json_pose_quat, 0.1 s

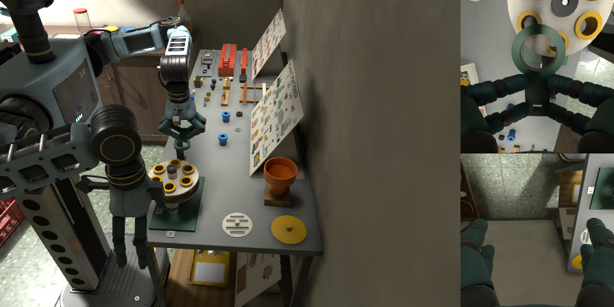R 404 -401 1147, 0 0 -100, 0 100 0, 112, tips 19 -66 131, 19 66 131, -19 66 131, -19 -66 131. L 406 -11 1069, 1 -1 -100, -100 -6 -1, 17, tips 19 17 107, 19 -16 107, -19 -16 107, -19 17 107. Base. Camera 588 -749 1631, -5 77 -64, 100 6 0
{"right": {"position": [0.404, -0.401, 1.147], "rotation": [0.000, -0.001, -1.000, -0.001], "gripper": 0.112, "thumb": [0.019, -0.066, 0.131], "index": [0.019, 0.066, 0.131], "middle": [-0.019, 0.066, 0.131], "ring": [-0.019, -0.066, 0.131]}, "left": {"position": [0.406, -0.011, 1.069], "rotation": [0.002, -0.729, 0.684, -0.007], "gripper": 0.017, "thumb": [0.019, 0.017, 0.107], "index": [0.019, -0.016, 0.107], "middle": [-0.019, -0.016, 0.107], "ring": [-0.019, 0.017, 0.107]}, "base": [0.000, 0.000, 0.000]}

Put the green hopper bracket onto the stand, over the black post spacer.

{"left": {"position": [0.382, -0.009, 1.066], "rotation": [-0.001, -0.708, 0.706, -0.002], "gripper": 0.002, "thumb": [0.019, 0.008, 0.101], "index": [0.019, -0.002, 0.096], "middle": [-0.019, -0.003, 0.096], "ring": [-0.019, 0.003, 0.096]}}
